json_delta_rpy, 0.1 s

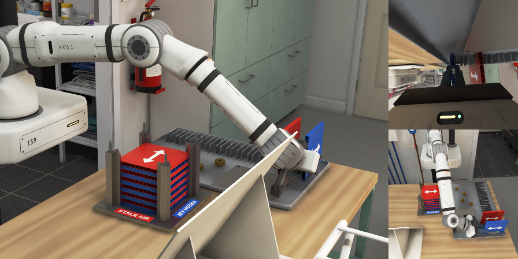R 770 282 43, 1 87 -50, -100 1 0, 8. Base. Camera 1181 -1059 643, -45 82 -35, 87 49 3

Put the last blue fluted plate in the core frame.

{"arm": {"position": {"x": -0.3, "y": -0.3, "z": 7.9}, "grip": 0.05}}
